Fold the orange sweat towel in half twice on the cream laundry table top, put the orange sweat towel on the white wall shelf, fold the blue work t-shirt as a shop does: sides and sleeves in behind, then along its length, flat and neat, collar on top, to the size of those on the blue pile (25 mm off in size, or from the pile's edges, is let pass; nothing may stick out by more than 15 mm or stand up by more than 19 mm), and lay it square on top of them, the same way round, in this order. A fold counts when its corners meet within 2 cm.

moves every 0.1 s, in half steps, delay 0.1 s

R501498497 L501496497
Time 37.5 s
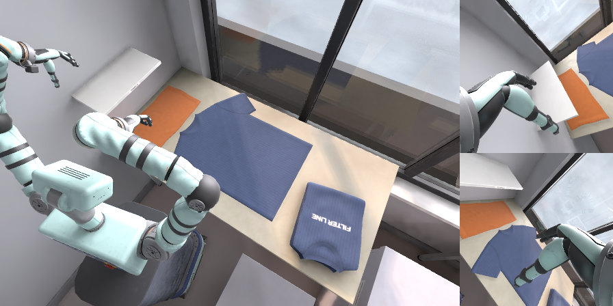C563 R423653347500600500533500595081t513490603i518589604m503590605e477639295 L358636399500600500467500406081t513510603i518411604m503411605e303646358

hold
R498502501498500505500 L500498496
R497508508496502513500
R496516515492504520500e513516518
R495524521489508528500e519522520
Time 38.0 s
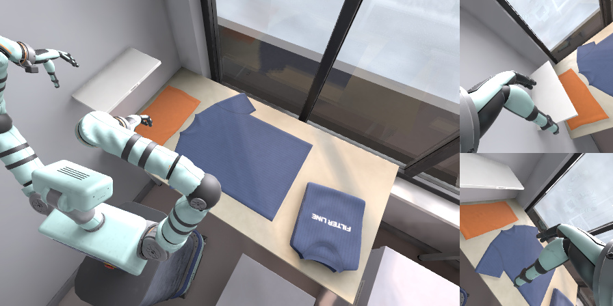C563 R422654348495600498533503594081t513490603i518589604m503590605e478640296 L358636399500600500467500406081t513510603i518411604m503411605e303646358

R493530526486510538500e525530528
R490534530481514547500e531540531
R489536532477518556500e535548534
R488536535470524566500e539558534
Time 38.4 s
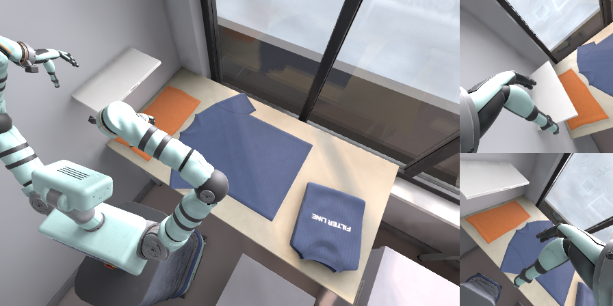C563 R420661354467594488537524590081t513490603i518589604m503590605e483646302 L358636399500600500467500406081t513510603i518411604m503411605e303646358

R487534538463532574500e543566532
R492528542455540580500e546576530
R499520547444548590500e547582523
R512514555434556596500
